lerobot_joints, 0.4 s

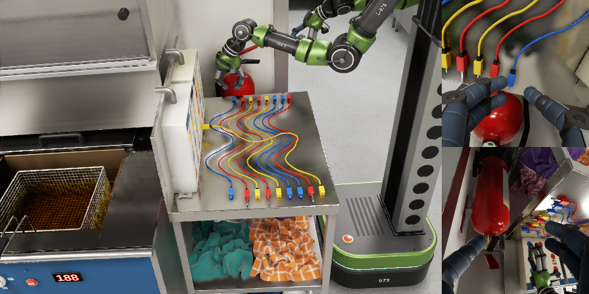R joints -8 -47 141 -37 -50 -79, 346 -209 142, 62 29 -73, -42 91 0, 71, tips 0 -45 145, 12 44 147, -12 44 147. L joints -25 22 82 -13 -67 -145, 616 -23 86, -2 -16 -99, 99 10 -4, 20, tips 0 19 146, 12 -18 146, -12 -17 146. Torso joints 758. Base. Camera 580 1410 878, 6 -80 -60, -100 0 -9
{"right_j1.pos": -7.5, "right_j2.pos": -46.7, "right_j3.pos": 141.5, "right_j4.pos": -36.7, "right_j5.pos": -50.0, "right_j6.pos": -78.6, "right_grip.pos": 57, "right_thumb_x.pos": 0.0, "right_thumb_y.pos": -45.0, "right_thumb_z.pos": 145.5, "right_index_x.pos": 11.5, "right_index_y.pos": 43.6, "right_index_z.pos": 146.8, "right_middle_x.pos": -11.5, "right_middle_y.pos": 43.6, "right_middle_z.pos": 146.8, "left_j1.pos": -24.6, "left_j2.pos": 22.0, "left_j3.pos": 81.7, "left_j4.pos": -13.1, "left_j5.pos": -67.3, "left_j6.pos": -145.1, "left_grip.pos": 16, "left_thumb_x.pos": 0.0, "left_thumb_y.pos": 19.1, "left_thumb_z.pos": 145.7, "left_index_x.pos": 11.5, "left_index_y.pos": -18.1, "left_index_z.pos": 146.4, "left_middle_x.pos": -11.5, "left_middle_y.pos": -17.2, "left_middle_z.pos": 146.2, "t1.pos": 757.5, "forward.pos": 0.0, "left.pos": 0.0, "turn_left.pos": 0.0}

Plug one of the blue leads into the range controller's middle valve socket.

{"right_j1.pos": -7.5, "right_j2.pos": -46.8, "right_j3.pos": 141.5, "right_j4.pos": -36.7, "right_j5.pos": -50.0, "right_j6.pos": -78.6, "right_grip.pos": 57, "right_thumb_x.pos": 0.0, "right_thumb_y.pos": -45.0, "right_thumb_z.pos": 145.5, "right_index_x.pos": 11.5, "right_index_y.pos": 43.9, "right_index_z.pos": 146.9, "right_middle_x.pos": -11.5, "right_middle_y.pos": 43.9, "right_middle_z.pos": 146.9, "left_j1.pos": -26.2, "left_j2.pos": 21.9, "left_j3.pos": 78.4, "left_j4.pos": -11.6, "left_j5.pos": -63.0, "left_j6.pos": -147.4, "left_grip.pos": 15, "left_thumb_x.pos": 0.0, "left_thumb_y.pos": 19.0, "left_thumb_z.pos": 145.8, "left_index_x.pos": 11.5, "left_index_y.pos": -17.8, "left_index_z.pos": 146.3, "left_middle_x.pos": -11.5, "left_middle_y.pos": -17.6, "left_middle_z.pos": 146.3, "t1.pos": 757.5, "forward.pos": 0.0, "left.pos": 0.0, "turn_left.pos": 0.0}
